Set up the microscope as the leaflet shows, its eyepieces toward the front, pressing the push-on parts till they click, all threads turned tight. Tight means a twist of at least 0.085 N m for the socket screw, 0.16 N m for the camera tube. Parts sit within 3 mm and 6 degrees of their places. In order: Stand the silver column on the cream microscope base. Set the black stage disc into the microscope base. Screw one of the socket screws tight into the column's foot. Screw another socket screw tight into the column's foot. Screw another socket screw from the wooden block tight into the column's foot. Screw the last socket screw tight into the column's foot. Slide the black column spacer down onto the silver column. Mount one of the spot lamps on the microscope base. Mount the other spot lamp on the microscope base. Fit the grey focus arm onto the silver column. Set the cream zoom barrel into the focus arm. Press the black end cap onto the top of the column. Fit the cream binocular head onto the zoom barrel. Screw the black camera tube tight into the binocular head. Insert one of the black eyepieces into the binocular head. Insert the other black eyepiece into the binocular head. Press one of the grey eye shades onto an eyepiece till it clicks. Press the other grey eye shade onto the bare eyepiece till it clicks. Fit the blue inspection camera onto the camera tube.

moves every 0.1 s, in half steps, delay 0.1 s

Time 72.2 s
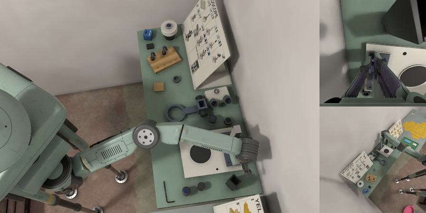C564 R555810327499600509400500497005e466742337

R502500500501602510500
R502500500499604510500
R500500500499602510500
R500500500499604510500
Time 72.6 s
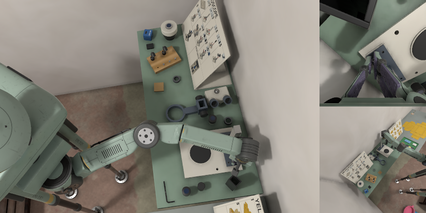C564 R555810327499600509429493570004e467744338

R500500500500604508500
R500500500500602508500
R500500500501596510512
R502500500500562508500
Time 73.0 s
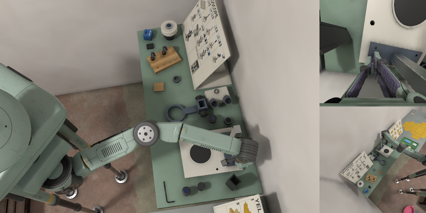C564 R554810327499600510484490598005e466745339

hold
R500502498500504500500
hold
hold
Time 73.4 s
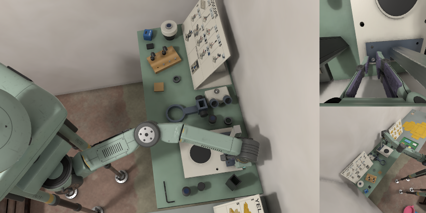C564 R554810327499600510495490599018e467745339

hold
R502500502500460496500
R502500502500418492500
R502500502501398490500
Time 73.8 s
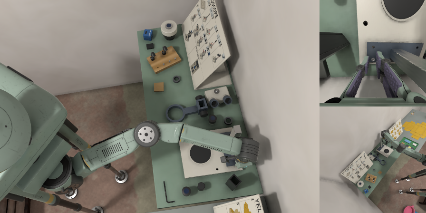C564 R555810327499600509459491591018e467745339

R500500500501398490500e500488494
R500500500501398490500
R500500502499396490500
R500500502499396490500
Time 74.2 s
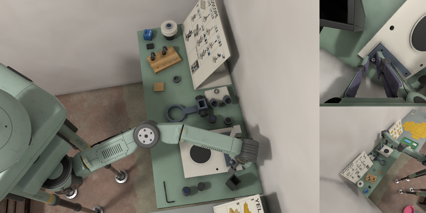C564 R555810327499600510413495548018e467743338

R500500504501396490500
R500500502501396490500
R500500502501398490500
R498500502499398490500
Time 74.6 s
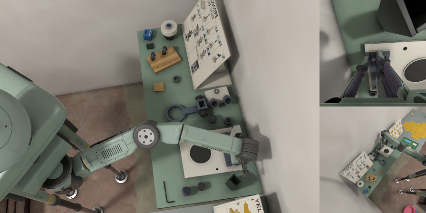C564 R555810328499600510403502477018e466742337

R498500500500404492500
R498500500500436494500
R500500500
hold
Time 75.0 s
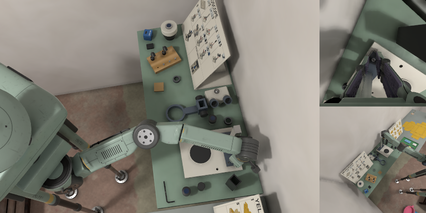C564 R554810328499600509424505436018e466741337

R500500500500500500489
hold
R500500500
hold
